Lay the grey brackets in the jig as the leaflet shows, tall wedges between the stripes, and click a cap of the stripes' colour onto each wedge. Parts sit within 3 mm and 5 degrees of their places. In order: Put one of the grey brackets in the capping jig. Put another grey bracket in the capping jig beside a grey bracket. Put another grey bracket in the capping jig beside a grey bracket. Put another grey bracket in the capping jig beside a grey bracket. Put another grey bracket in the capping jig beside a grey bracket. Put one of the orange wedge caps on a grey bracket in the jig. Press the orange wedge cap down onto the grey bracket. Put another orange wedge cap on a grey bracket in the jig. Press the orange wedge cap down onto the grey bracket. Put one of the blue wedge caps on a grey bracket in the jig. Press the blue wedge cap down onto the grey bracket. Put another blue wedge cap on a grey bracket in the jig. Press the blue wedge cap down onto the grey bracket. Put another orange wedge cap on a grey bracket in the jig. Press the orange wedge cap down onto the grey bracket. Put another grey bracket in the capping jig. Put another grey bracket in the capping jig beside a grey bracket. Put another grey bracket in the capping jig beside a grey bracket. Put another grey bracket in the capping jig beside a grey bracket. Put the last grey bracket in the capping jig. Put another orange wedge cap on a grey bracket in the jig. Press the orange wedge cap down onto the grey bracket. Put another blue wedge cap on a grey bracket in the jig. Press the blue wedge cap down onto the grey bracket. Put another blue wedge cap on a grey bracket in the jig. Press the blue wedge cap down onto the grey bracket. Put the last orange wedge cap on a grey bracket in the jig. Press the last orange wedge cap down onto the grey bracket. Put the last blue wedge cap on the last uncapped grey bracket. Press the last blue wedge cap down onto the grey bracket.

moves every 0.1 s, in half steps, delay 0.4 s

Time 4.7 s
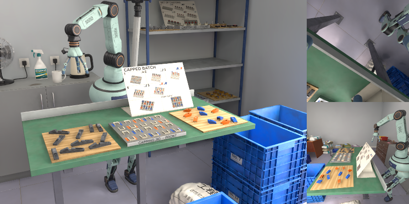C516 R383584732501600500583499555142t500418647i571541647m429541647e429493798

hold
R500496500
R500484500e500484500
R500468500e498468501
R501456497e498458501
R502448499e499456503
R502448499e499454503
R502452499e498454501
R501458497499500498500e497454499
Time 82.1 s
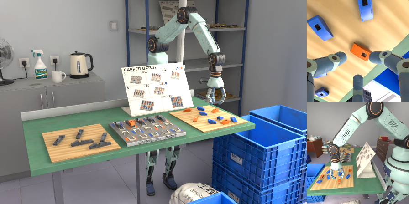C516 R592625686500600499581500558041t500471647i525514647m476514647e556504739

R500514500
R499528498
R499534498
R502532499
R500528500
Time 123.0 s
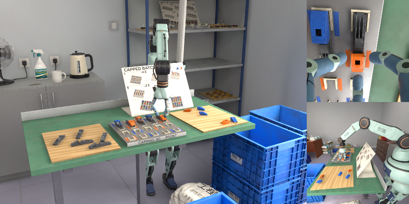C516 R514627646500600501600500494041t500472647i525514647m476514647e515518719

R499528503m498501501
R499528503m496502503
hold
R499522506m497500504
Rm497499504
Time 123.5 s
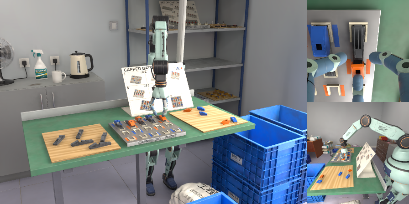C516 R512628649500600499599500490039t500472647i525514647m477513645e514516720

R499518506m498498504
R499502503503500501500m499497503
R502484499m499497503
R514470496501500502500m497499503
R532462494m497502502
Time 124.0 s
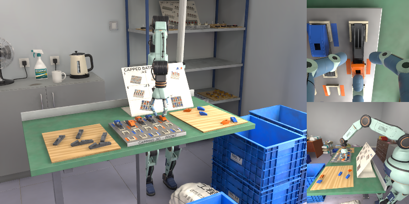C516 R512629649501600498600499490039t500472647i525514647m478513644e514516720

R557472493503500501500m499503500
R579484491
R586488491
R577484492503500501500
R557484493
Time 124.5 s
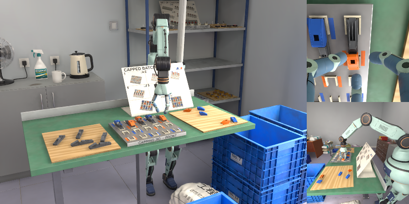C516 R517623648500600498599500490040t500472647i525514647m475512648e516513722

R533490496m500501500
R516496499
hold
R500500500
hold
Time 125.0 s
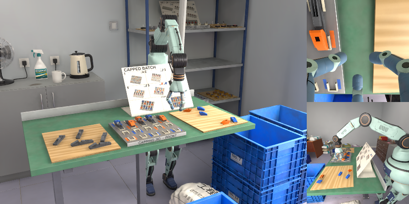C516 R536619646499600500599501490041t500472647i525514647m476514647e526515722

B499500500
B492496500
B480490500
B467484500
B456479500
B449476500
B447475500
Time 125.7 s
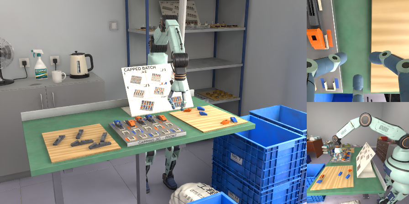C516 R536619647499600500599501490041t500472647i525514647m476514647e526515723

B450476500
B458479500
B469485500
B482491500
hold
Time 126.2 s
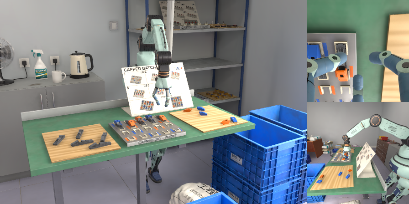C516 R514618666500600500599500490041t500472647i525514647m476514647e506515739

B501498500
B502495500
B500491500
B499487500
B499483500
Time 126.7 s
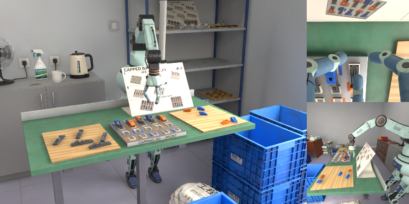C516 R504618674500600500599500490041t500472647i525514647m476514647e493515750

B500480500
B500478500
B500475500
B499472500
B499470500
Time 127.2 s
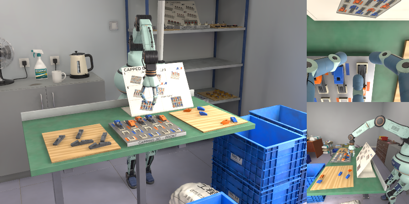C516 R498618671500600500599500490041t500472647i525514647m476514647e489515747

B500468499
B500466499
B500464500
B500463500
B500462500
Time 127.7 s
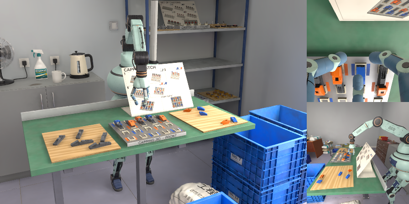C516 R485618666500600500599500490041t500472647i525514647m476514647e476515742

B500461500
B500461500
B500462499
B500461499
B500461500
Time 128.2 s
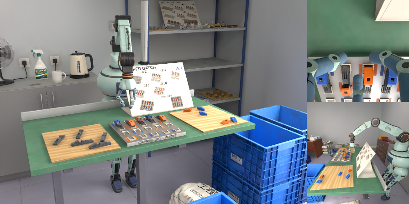C516 R466618657500600500599500490041t500472647i525514647m476514647e458515734

B499462500
B499464500
B500466499
B500468499
B500469500
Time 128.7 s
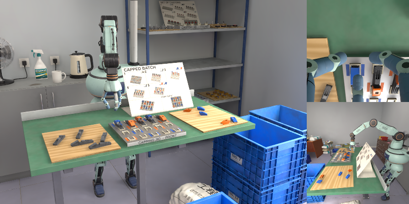C516 R447618649500600500599500490041t500472647i525514647m476514647e438515725

B500471500
B500474500
B500477500
B500480500
B500483500
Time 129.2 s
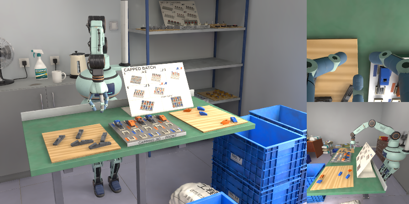C516 R430618641500600500599500490041t500472647i525514647m476514647e421515718

B500486500
B500489500
B500492500
hold
B503498500
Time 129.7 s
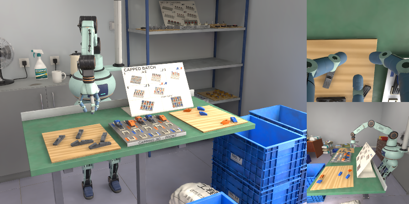C516 R419618637500600500599500490041t500472647i525514647m476514647e410515713

B513497500
B527493500
B541489500
B551486499
B556485499
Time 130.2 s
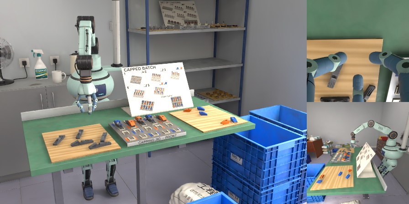C516 R417618635500600500599500490041t500472647i525514647m476514647e407515711

B558485500
B554486500
B547487500
B537490500
B523494500
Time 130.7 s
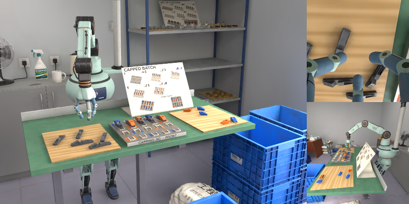C516 R421618609500600500599500489041t500472647i525514647m476514647e410515688

B510497500
hold
hold
hold
hold
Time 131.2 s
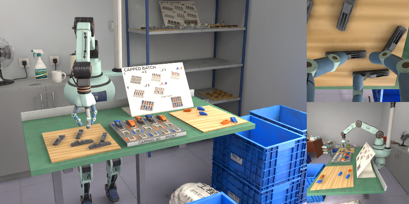C516 R424619588500600500599500489041t500472647i525514647m476514647e414515665

hold
hold
hold
R539512502490526495500
R577526502480552491500
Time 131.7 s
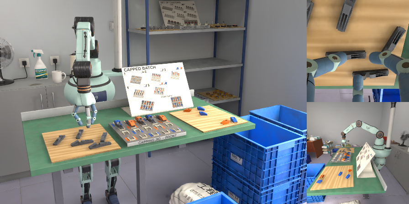C516 R424618589500600500599500489041t500472647i525514647m476514647e414515665

R583530505479554489500
R570528503482548490500
R539516502490528492500
R514506500
hold
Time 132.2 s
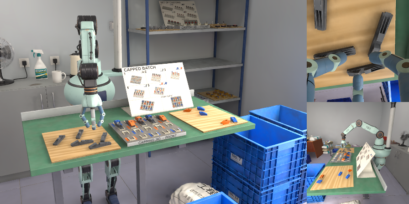C516 R434622589502600491594494466041t500472647i525514647m476514647e417513666

hold
R498514501
R498526501
R500534500
R500532500498500501500
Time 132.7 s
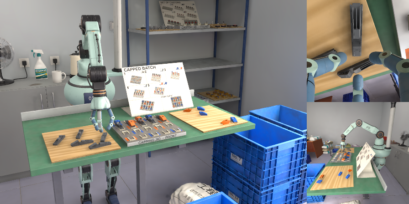C516 R442625589505599484586488451041t500472647i525514647m476514647e422513667

R501528502
R500522500
R500514500
R500508500
hold
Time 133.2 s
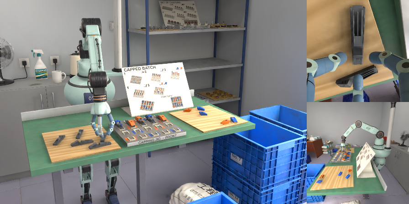C516 R442632589504599484586488451041t500472647i525514647m476514647e422516666

hold
hold
Rt500513500i491495501m495503500
hold
Ri490494500
Ri494496499
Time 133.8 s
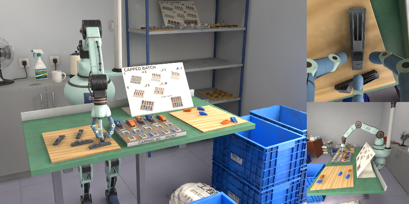C516 R442635589504599483587488451041t500472647i525514647m476514647e423519665

hold
Ri497498498
Rt500501499i495497497
Rt500502499i494496497
Ri494496496
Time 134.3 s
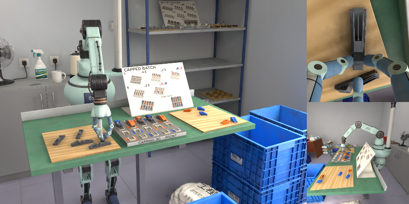C516 R442635589504599483587488451029t500484647i515509648m471517647e423519665

Rt500503499i495495497
Rt500504498i495494497
hold
R500498500
R500482500
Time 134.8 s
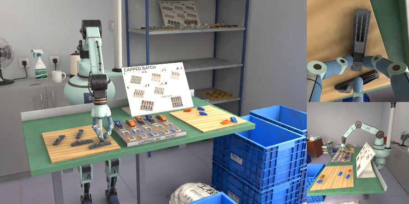C516 R442635589504599483587488451028t500484647i513509646m471517647e423519665

R501466502
R512460504500498500500
R530460507500494500500
R555462513500492500500
R577462518500488500500
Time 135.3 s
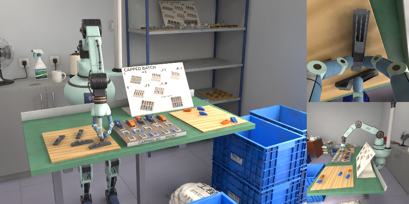C516 R442632589504599483587488451028t500484646i513508646m471517647e423518665

R598476524501484502500
R612488529503482501500
R619498532502482499500
R615500530499482498500
R615502530500482500500
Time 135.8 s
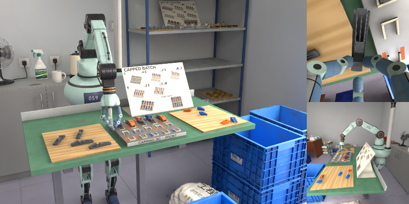C516 R455622593505598483590488458028t500484646i513508646m471517647e427511670

R618500530502482499500
R618500530501482497500
R615500530499482498500
R618502530499482498500
R615502530500482500500
